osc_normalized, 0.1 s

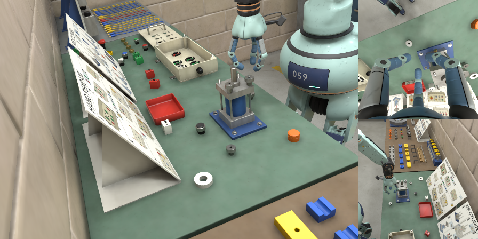R 334 -58 140, 0 0 -100, 96 30 0, 35, tips 0 -25 147, 22 13 147, -22 12 146. Base. Camera 1046 455 546, -52 -65 -55, -71 69 -15

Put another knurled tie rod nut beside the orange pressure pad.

[0.086, 0.062, 0.097, -0.001, -0.001, 0.073, 0.51, 0.000, 0.000, 0.000, 0.000, 0.000, 0.000, 0.000, 0.000, 0.000, 0.000, 0.000, 0.000]
